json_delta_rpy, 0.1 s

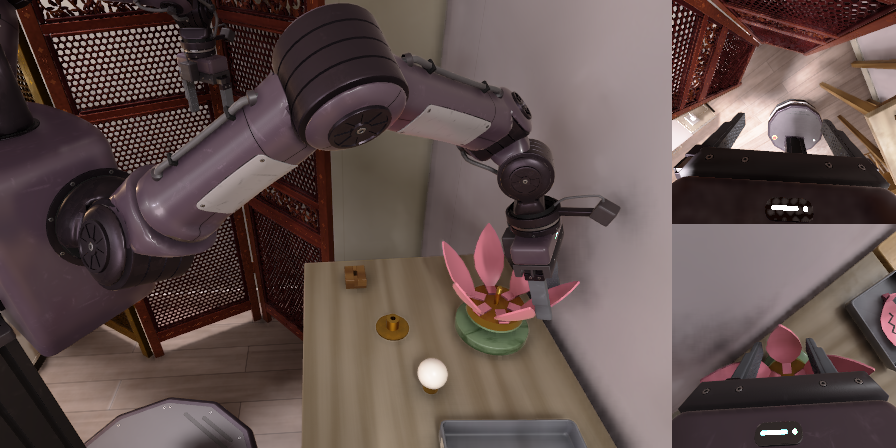R 458 -610 107, 4 -34 -94, -99 -10 -1, 61. L 480 146 236, 0 0 -100, 0 -100 0, 110. Base. Camera -110 -655 577, 65 51 -57, 60 -80 -3

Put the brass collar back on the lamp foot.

{"right": {"position": {"x": -1.2, "y": 3.9, "z": 18.4}}}
